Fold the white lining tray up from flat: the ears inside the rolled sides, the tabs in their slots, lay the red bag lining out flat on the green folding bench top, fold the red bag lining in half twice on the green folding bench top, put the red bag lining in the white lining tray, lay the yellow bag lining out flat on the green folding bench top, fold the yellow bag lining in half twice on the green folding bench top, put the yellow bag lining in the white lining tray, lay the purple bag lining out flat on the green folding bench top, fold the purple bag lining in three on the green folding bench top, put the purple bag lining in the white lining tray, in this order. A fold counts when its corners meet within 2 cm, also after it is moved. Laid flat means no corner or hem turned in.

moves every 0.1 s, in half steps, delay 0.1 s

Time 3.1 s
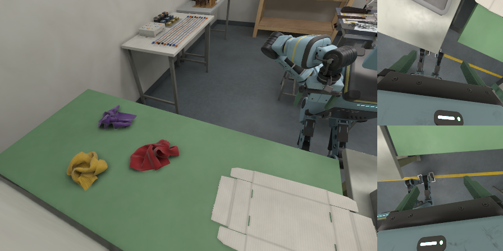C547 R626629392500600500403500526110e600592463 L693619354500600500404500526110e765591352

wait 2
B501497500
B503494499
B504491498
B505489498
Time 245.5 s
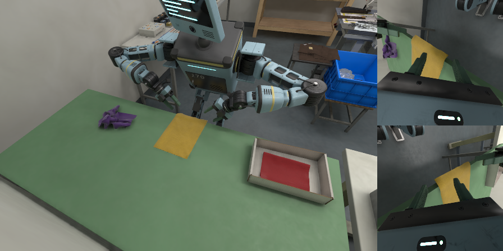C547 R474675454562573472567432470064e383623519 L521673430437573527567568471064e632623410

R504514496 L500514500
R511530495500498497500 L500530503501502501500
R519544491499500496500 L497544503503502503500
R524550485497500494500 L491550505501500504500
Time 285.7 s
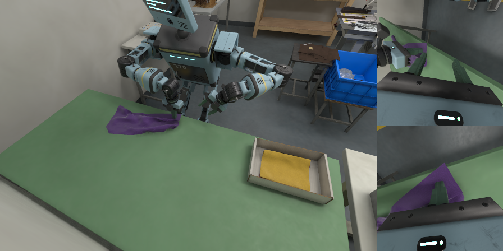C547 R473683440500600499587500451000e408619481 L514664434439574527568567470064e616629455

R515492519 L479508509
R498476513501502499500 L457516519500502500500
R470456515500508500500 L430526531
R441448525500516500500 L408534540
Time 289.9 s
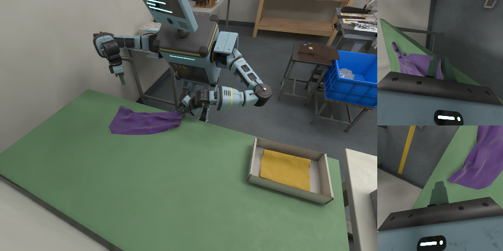C547 R396646477499600500535500407000e357606541 L477681449435571529564571471002e590646439

L507502493
hold
L503502497
hold
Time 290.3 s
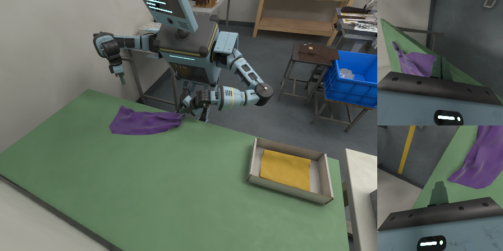C547 R396646477499600500535500407000e357606541 L478680448435570529564571471002e591646439

hold
hold
hold
L500486497509492497500
L500464497520482495500e503480494
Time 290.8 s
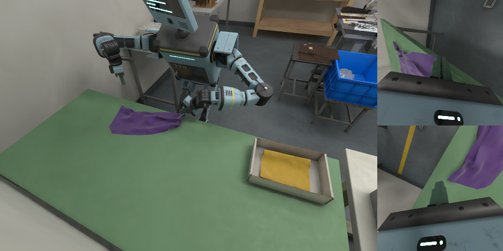C547 R396646477499600500535500407000e357606541 L479679448435570529565571474002e591646439

L500434497533470494500
L500410497543462493500
L500396497550456492500
L500392497554456490500e504458493
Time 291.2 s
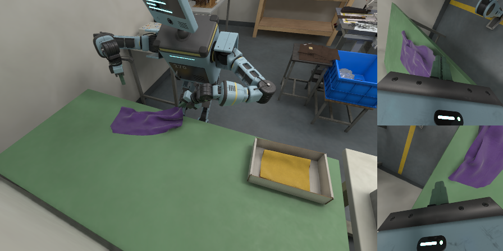C547 R396646477499600500535500407000e357606541 L479662447431565532571569513002e593639438

L502384496553456489500
L503376494550460486500
L503368494549462484500
L502368496549462484500e489438488
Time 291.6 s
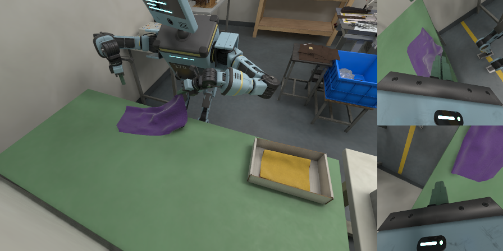C547 R396646477499600500535500407000e357606541 L480636446427560534566549557002e592629436

L503366497550462483500e488434490
L504366496547464483500e483432491
L504368496537470484500
R500500500 L504368499524476485500
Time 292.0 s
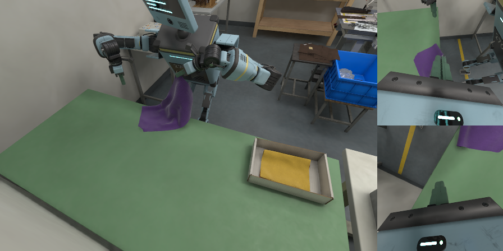C547 R396646477499600500536501407000e357606541 L481610445426557534554521582002e590618434

L506370500513484485500
L506368500506490483500e449410499
L506370500503492483500e446404507
L507374502503490483500e443402515
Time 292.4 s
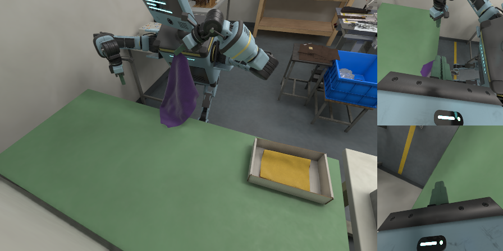C547 R396646477499600500535501407000e357606541 L482579446430564531546507589002e578596433

L510388507505492485500e451416521
L515408516502494487500
L524452535500496492500
L531498550502496496500e514506500
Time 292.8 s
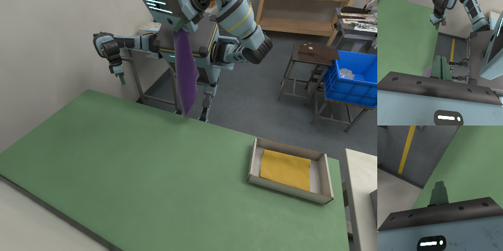C547 R396646477499600500535501407000e357606541 L486560450436571529542501591002e570581438

L531544550
L523578539
L513608526
L508626517500502500500e557572493
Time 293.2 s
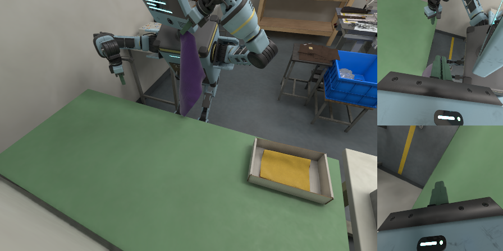C547 R396646477500600500535500407000e357606541 L491575459435571529541500591002e580592435

L505634511e557574499
L507632510e556566507
L505632509
L504632510501500499500
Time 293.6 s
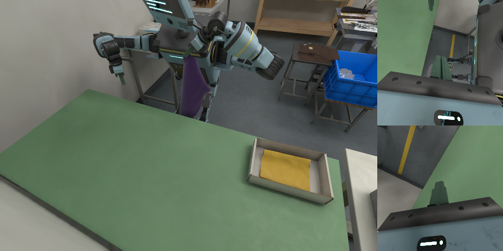C547 R396646477500600500535500407000e357606541 L492603461435570529541500591002e592607436

L504630507506500497500
L503630506509500495500e534556515
L501628501513500493500e528550515
L500628497517500492500e519552512
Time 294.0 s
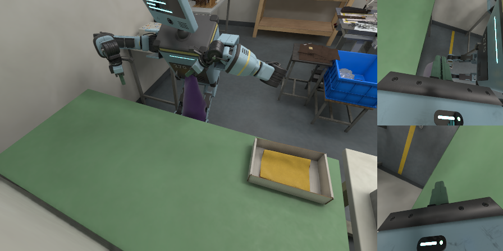C547 R396646477500600500536500407000e357606541 L492632462437570534541493591002e599620439

L500626497519500491500e511552509
L499624496520500489500e501550504
L496618490522498488500e496550501
L493608481526498487500e485548495
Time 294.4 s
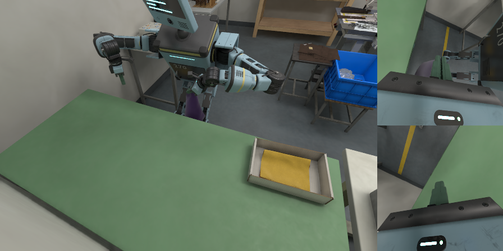C547 R396646477499600500535501407000e357606541 L491658461442569544540476589002e600631441

L488590470530500485500
L483570458534500484500
L477544450530500485500
L476528446523500489500
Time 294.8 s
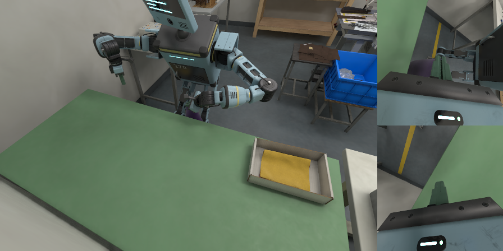C547 R396646477499600500535501407000e357606541 L488673452449562560536452580002e591640437

L473514443516500493500
L472506441511500495500e450504479
L472500438507500496500
L472500438
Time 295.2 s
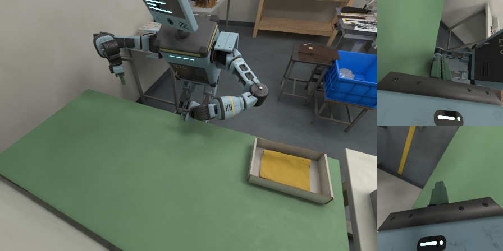C547 R396646477499600500535501407000e357606541 L483675441452558566535444575002e583642434

L472500438501498499500
L473500443
L480500456
L485500470
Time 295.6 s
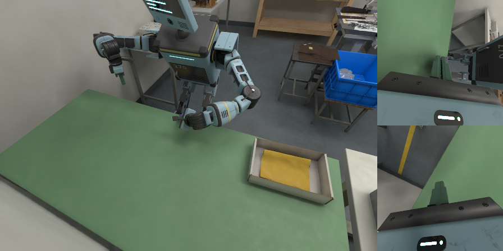C547 R396646477499600500535501407000e357606541 L477675428452558566534442574002e570642430

L493500484
hold
L500500500
hold
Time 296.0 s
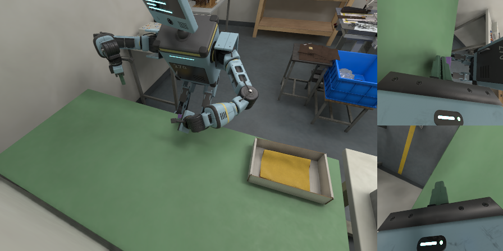C547 R396646477499600500536501407000e357606541 L476675426452558566534443575002e569642429

hold
B502500500
B509500500
B521500500
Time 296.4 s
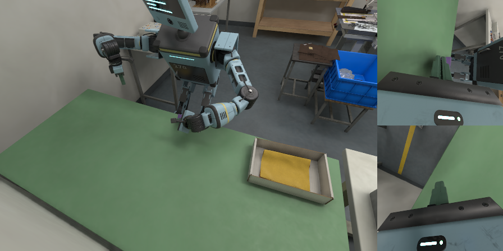C547 R396645476499600500535500407000e356606540 L475675425452558566534443575002e568642428

B534500499
B546500499
B555500498
B561499498
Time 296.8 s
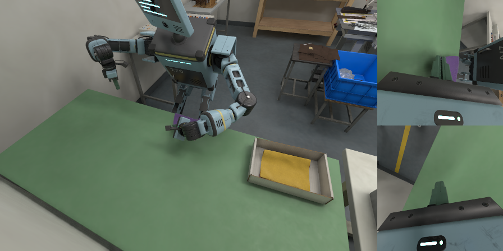C547 R389646462499600500535500406000e351606529 L469675411452558566534443575002e563642417

B564499498
B563500499
B559500499
B552500499
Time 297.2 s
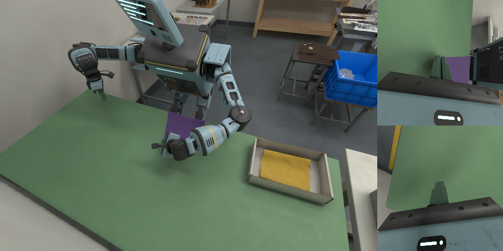C547 R376646435500600500535501406000e337606499 L456675383452558566534443574002e549642386

B543500499
B532500499
B519499500
hold
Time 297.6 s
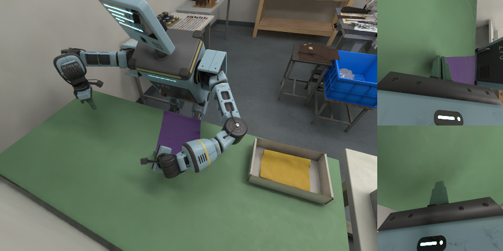C547 R370646421500600501535501406000e331606486 L449676369453558567534442574002e542642373

hold
hold
hold
hold
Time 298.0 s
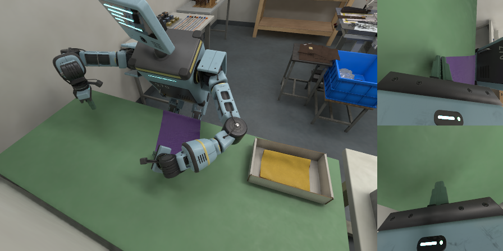C547 R370646422499600500535500406000e331606487 L449675370452558566534443575002e542642373

hold
hold
hold
hold
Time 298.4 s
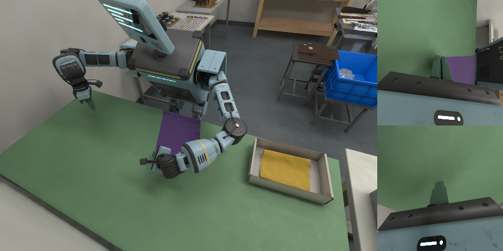C547 R370646422499600500535500406000e331606486 L449675370452558566534443574002e542642373

hold
L495500486503488494500
L487500468507474487500
L479502448511458479500
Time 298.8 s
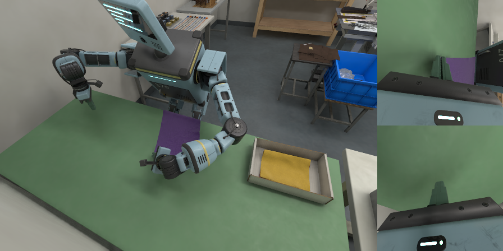C547 R370646422499600500535500406000e331606486 L448675367449558564525440576002e542642373

L474504431515444472500
L472504424515436469500
L471504423515436469500e487472493
L472504430516444474500e473474489
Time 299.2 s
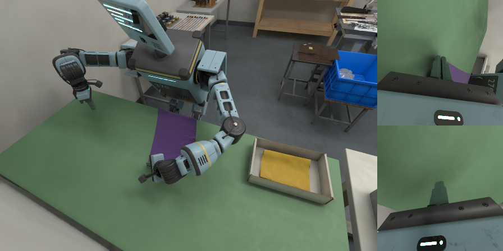C547 R370646422499600500535501406000e331606486 L442676352438564546479430569002e539638371

L474504434519452476500e465482492
L475508438520460481500e456490495
L475508444519466485500e448494494
L476506448519470488500e445494497
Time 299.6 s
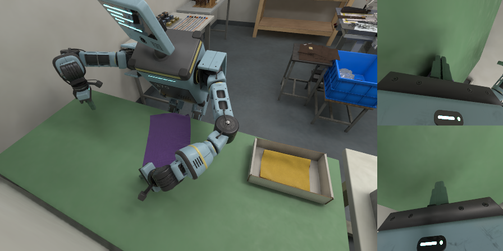C547 R370646422499600500535501406000e331606486 L437677338436567537450427547002e530635370

L480506456516472488500
L487504468513480490500
L492500483506490495512
L493496493501496499500
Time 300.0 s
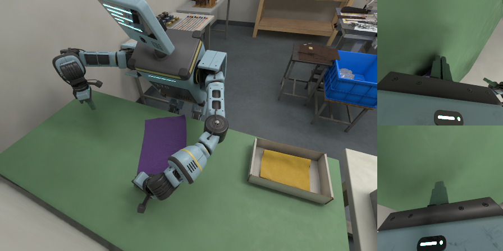C547 R370646422499600500535501406000e331606486 L433678331435568534440427532003e521634370

L499492496500498500515
L509492489
L520490481
L528476474
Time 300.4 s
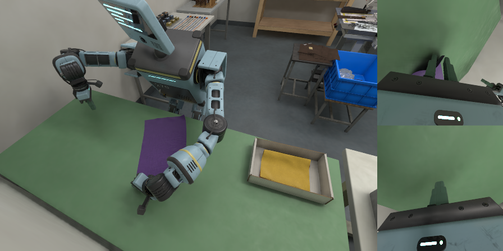C547 R370646422499600500535500406000e331606486 L435676329435568533440427531018e521634370

L532458473
L540442484
L554438502
L573448519e592476498
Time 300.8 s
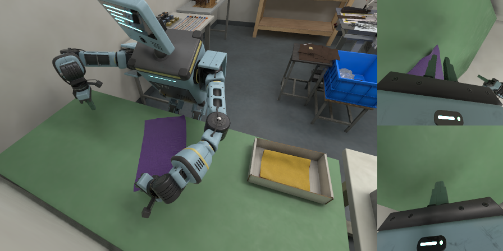C547 R370646422500600500535500406000e331606486 L444665326435568533439427531018e527629369

L584462528e605482506
L574476529e589490510
L550484521e561492512
L524490511
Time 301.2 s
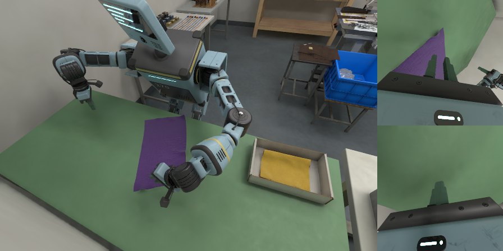C547 R370646422499600500535500406000e331606486 L459659331435568533440427532018e546626371

L508498503
hold
hold
B499501500
B493504500
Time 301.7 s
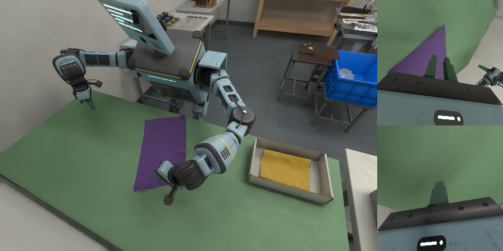C547 R370646422500600500535500406000e331606486 L460659332435568533440427531018e547626372

B483511500
B471519501
B460525501
B453530501
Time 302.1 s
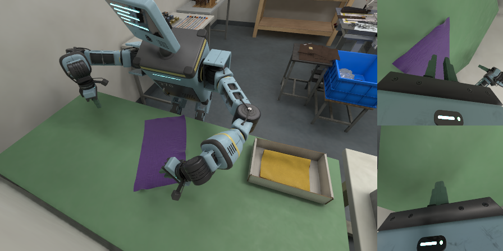C547 R381646429500600501535501406000e342606493 L471659339435568533439427531018e558626379

B450532501
B451532501
B454530500
B461526500
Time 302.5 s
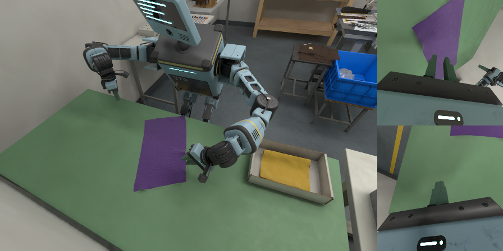C547 R400646441499600500535500406000e358606503 L491659351434568533439427531018e575626389

B470519501
B481512501
hold
hold
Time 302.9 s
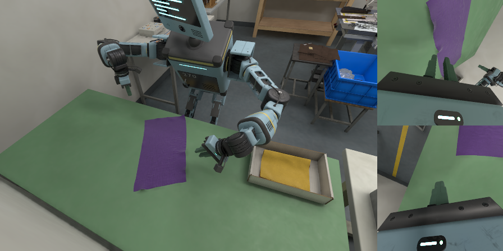C547 R412645449499600500535500406000e373606513 L503659359434568533440427531018e589626399

hold
hold
hold
hold
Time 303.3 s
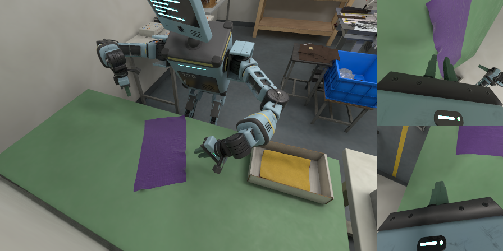C547 R411646448499600500535500406000e372606512 L502659358434568533439427531018e589626398

hold
R500502497 L499500499497502500482
R509504492500494500500 L493500498483514502500
R518508481500486500500 L484500498465530503500
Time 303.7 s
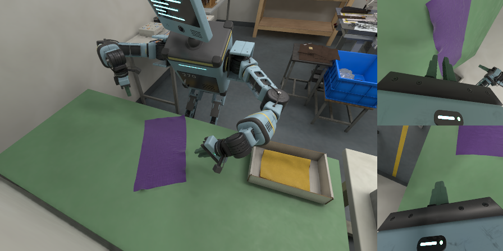C547 R412646447499600500537501407000e373606511 L501659358435569532441428537000e588625398

R526514470500478500500 L475502494445550503500
R534520460500474500500 L468502492429564504500
R538524456500472500500 L463504490425574502500e463482493
R538526456500470500500 L465506489428578499500e462478495
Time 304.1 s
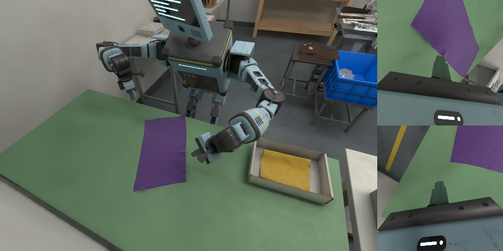C547 R418649441499600500550501414000e374607505 L496659357444579523465451580000e584624397

R538530456500468500500 L465508489429582495500
R537534457500470500500 L466512491432584492500
R537534457499472499500e521506455 L465516492437586488500
R539538457499470499500 L463518490441588484500
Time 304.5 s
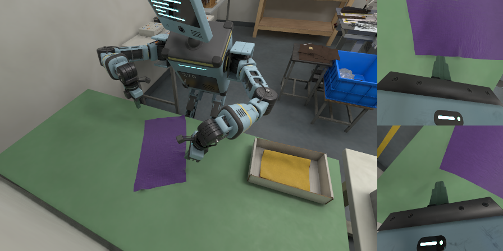C547 R427657430500600501570501429000e380609491 L488662355460591507529505595000e572620396

R538540456500470500500 L463518490445588480500
R537544457500470500500 L466524491448590477500e445488500
R537546457499470499500 L466526491453592473500e442490503
R538550459499472499500 L466530491457590469500e440492507
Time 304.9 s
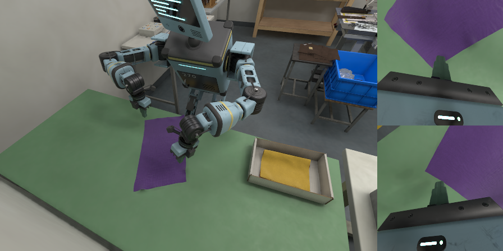C547 R435666421500600500585500447000e386614480 L480667352476597492583525549000e560618396

R531558463500476500500 L471542492465576472500
R523566472500482500500 L478552494474560478500
R513564485500490500500 L489558497486534488500
R503552494 L496550498
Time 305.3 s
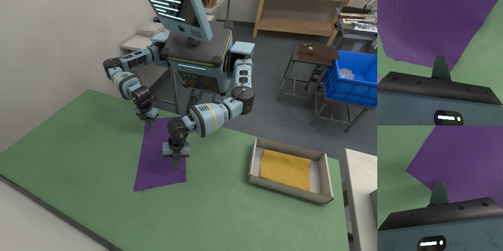C547 R440678415500600501591500459000e391619474 L475676351485597481599516506000e552619397

R500530500 L500532500
R498514504 L501514499
R496506507 L506508495499500499500
R495506513500502500500e493494507 L505506487497502500500
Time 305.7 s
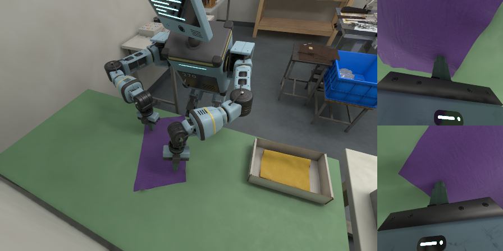C547 R440683416500600500591500459000e391622474 L475681351485597480599515503000e552623397

R507506519500514500500 L491506484490512501500
R525506526500528500500 L472506482483524502500e489500503
R551506531500544500500 L444506484474540505500e477500505
R568506535500554500500 L423504488469552505500
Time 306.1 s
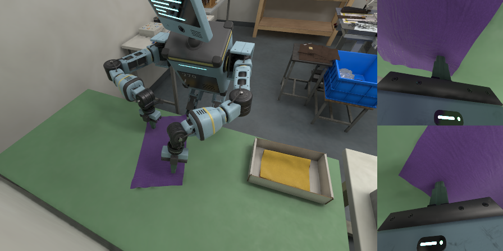C547 R445683421500600499582499443000e391621474 L469680347480594472597516484000e550623398

R564506530500550500500 L429506495470548503500
R549506520501538499500 L446506498477536502500
R527506511503522500500 L470506501489518500500
L487506501497506500500
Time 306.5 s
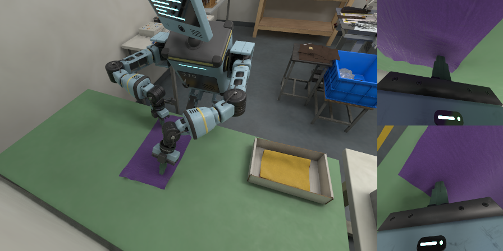C547 R456683425500600499563500423000e394622471 L458680347470588463589512457000e545624399

R501506501
hold
R503506503
R508506514500502500500 L503508506503502497500
R518506527500504500500 L505508514506504495500
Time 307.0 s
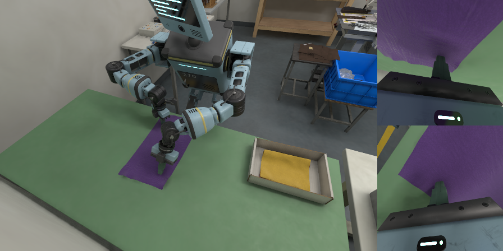C547 R456683425500600500563500422000e394622471 L458680347470588463589512456000e545624399

R529508542501508499500 L506508527510506490500
R535508549501510499500 L509508536513508488500
R531508542500508500500 L509508533512506489500
R520504527501506501500 L506506524509504492500
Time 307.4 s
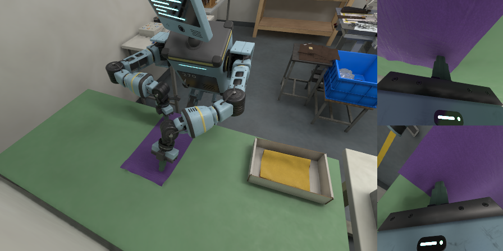C547 R462683434500600499558499419000e394622470 L459680353475592470587508452000e545623399

R509490516501502499500 L505492517
R503476509500498497540 L508476517506502500540
R497470511495492491540 L527468538510500507540e550478486
R497474520491488484540e465492536 L548474565515500513540e585482483
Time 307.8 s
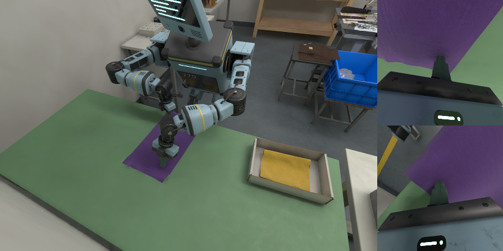C547 R464680437502600499558498419010e393621472 L461677357476593474587509451006e549621398

R496486525489484480540 L561486585519502515540e607496485
R495492527488480478532 L567494594522502515536e608508492
R492498527487480477500 L569498600524502516500e609512499
R492498527485480476500 L571500601524502516500e612514507
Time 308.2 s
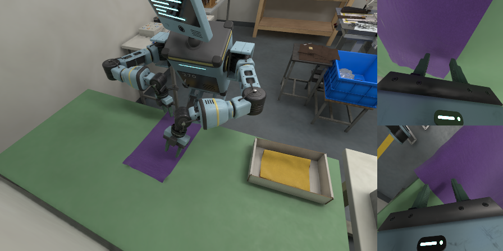C547 R463677442517598491567482428064e383623484 L474675375465593487584525453063e573621396

R495498527484482477500 L571498601524502516500e604518514
R495498527484482480500 L571498601524502516500e603518521
R494498528484482480500 L571500601524504516500e601518528
R494498528482482478500 L571498601524504516500e599516535
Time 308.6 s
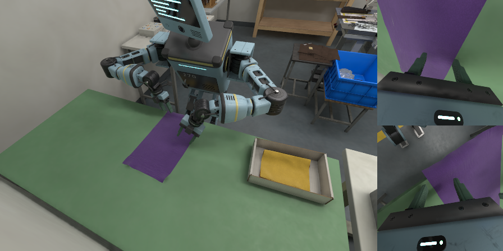C547 R462676448535592483571462441064e375628499 L489674396454589502580542456064e595624400

R494498528481482480500 L571498601524502516500e598512542
R494498528481482480500 L571498601525502515500
R494498528479482478500 L571498601525504515500
R494500528481484480500 L568498598524504516500
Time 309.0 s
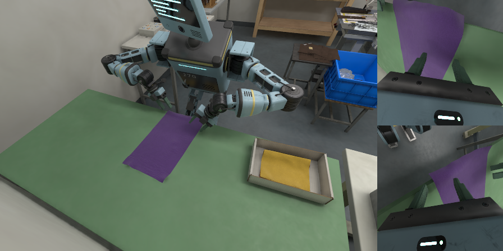C547 R460675453549584477571446455064e371630512 L502674415445582515574556462064e610626407

R497498523483486485500 L554496581519502515500
R498498516488490490500 L541498558514502509500
R498500507493496493500 L522500529508502503500
hold
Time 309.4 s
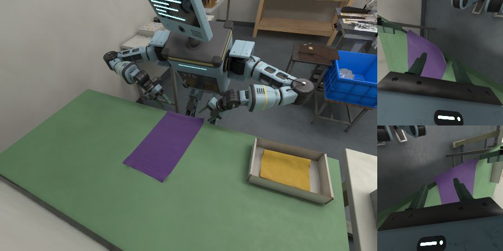C547 R459675458562574472567432470064e370632527 L515673433438574527567568470064e627628420

R499500499500500500500
L500500500500500500500
L500500500
hold
